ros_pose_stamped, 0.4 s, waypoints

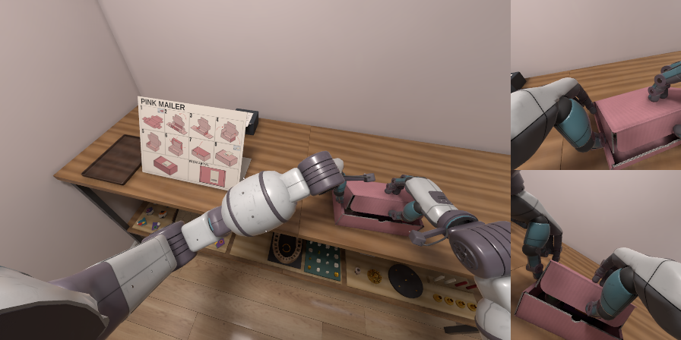R 573 -298 132, 39 9 -92, 92 6 39, 47, tips 21 24 154, 30 91 155, 6 92 155. L 609 -155 94, 3 -42 -91, -100 -7 0, 31, tips 21 -22 153, 22 -93 155, 9 -54 93. Base. Head 14 49. Camera 160 20 637, 64 16 -75, 25 -97 0
right_pose: {position: {x: 0.5728, y: -0.2981, z: 0.1320}, orientation: {x: 0.664, y: 0.719, z: 0.166, w: 0.116}}
right_gripper: {position: 0.0472}
right_thumb: {thumb_x: 0.0212, thumb_y: 0.0239, thumb_z: 0.1538}
right_index: {index_x: 0.0304, index_y: 0.0907, index_z: 0.1546}
right_middle: {middle_x: 0.0063, middle_y: 0.0923, middle_z: 0.1550}
left_pose: {position: {x: 0.6085, y: -0.1550, z: 0.0940}, orientation: {x: 0.715, y: -0.665, z: 0.157, w: 0.148}}
left_gripper: {position: 0.0310}
left_thumb: {thumb_x: 0.0212, thumb_y: -0.0223, thumb_z: 0.1527}
left_index: {index_x: 0.0215, index_y: -0.0930, index_z: 0.1549}
left_middle: {middle_x: 0.0089, middle_y: -0.0544, middle_z: 0.0927}
base: {forward: 0.0000, left: 0.0000, turn_left: 0.000}
head: {pan: 0.250, tilt: 0.851}

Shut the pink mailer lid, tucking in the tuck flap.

right_pose: {position: {x: 0.5708, y: -0.2997, z: 0.1163}, orientation: {x: 0.662, y: 0.712, z: 0.189, w: 0.139}}
right_gripper: {position: 0.0318}
right_thumb: {thumb_x: 0.0212, thumb_y: 0.0280, thumb_z: 0.1526}
right_index: {index_x: 0.0294, index_y: 0.0906, index_z: 0.1546}
right_middle: {middle_x: 0.0053, middle_y: 0.0892, middle_z: 0.1540}
left_pose: {position: {x: 0.6085, y: -0.1554, z: 0.0784}, orientation: {x: 0.720, y: -0.662, z: 0.135, w: 0.157}}
left_gripper: {position: 0.0325}
left_thumb: {thumb_x: 0.0213, thumb_y: -0.0224, thumb_z: 0.1527}
left_index: {index_x: 0.0188, index_y: -0.0954, index_z: 0.1553}
left_middle: {middle_x: 0.0088, middle_y: -0.0545, middle_z: 0.0922}
base: {forward: 0.0000, left: -0.0001, turn_left: 0.000}
